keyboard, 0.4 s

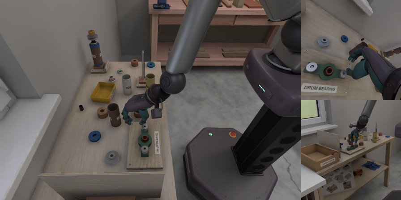R -45 514 399, 0 100 0, -98 0 21, 28, tips 13 29 123, 23 72 125, 6 72 125, -10 40 66, -22 39 59. Base. Camera 572, 1 70 71, 100 -2 0

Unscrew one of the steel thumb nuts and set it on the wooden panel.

> a2 s7 e2 z6 thumb 2 -6 1
